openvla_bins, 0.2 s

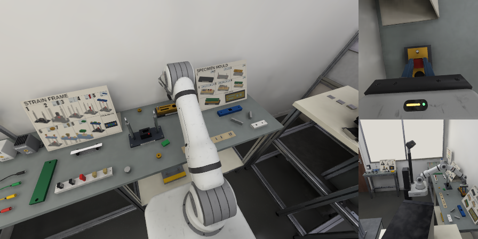R 1 -121 1014, 38 53 76, 31 70 -64, 25. Base. Camera 734, 0 -67 -75

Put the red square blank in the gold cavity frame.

128 129 130 128 128 128 50 128 128 128
